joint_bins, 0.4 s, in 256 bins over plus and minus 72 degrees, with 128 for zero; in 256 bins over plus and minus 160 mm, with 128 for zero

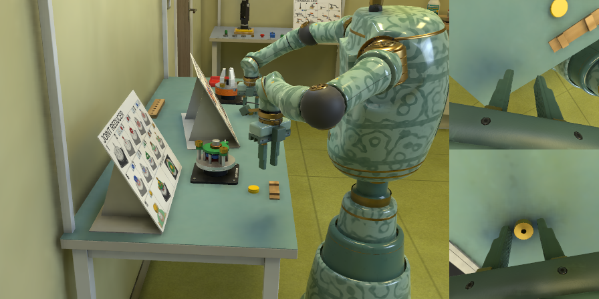R joints 80 64 -113 52 -90 68 -120, 433 -608 838, -2 -1 -100, -100 8 1, 37. L joints 84 63 -94 135 107 -100 59, 331 240 965, 0 -1 -100, -71 -70 0, 30. Torso joints 369. Base. Camera 307 1572 1538, 10 -92 -37, -99 -11 2

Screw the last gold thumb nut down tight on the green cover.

129 129 128 130 127 128 129 0 128 128 128 128 128 128 128 71 128 128 128 128
